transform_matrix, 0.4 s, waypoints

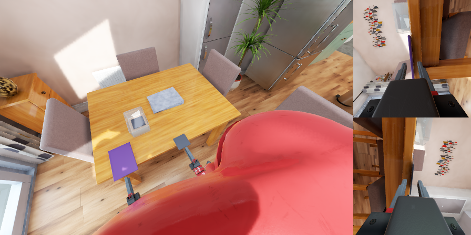R 370 -227 4, 100 3 0, 0 1 100, 30. L 370 200 3, 100 2 0, 0 0 -100, 30. Camera 144 -32 834, 50 -26 -82, -45 -89 0
right matrix: -0.027 -0.002 1.000 0.370 1.000 0.006 0.027 -0.227 -0.006 1.000 0.001 0.004; gripper: 0.030
left matrix: 0.018 0.004 1.000 0.370 -1.000 0.001 0.018 0.200 -0.001 -1.000 0.004 0.003; gripper: 0.030

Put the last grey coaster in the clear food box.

right matrix: -0.035 -0.005 0.999 0.409 0.999 -0.002 0.035 -0.226 0.002 1.000 0.005 0.003
left matrix: 0.018 0.004 1.000 0.370 -1.000 0.001 0.018 0.200 -0.001 -1.000 0.004 0.002
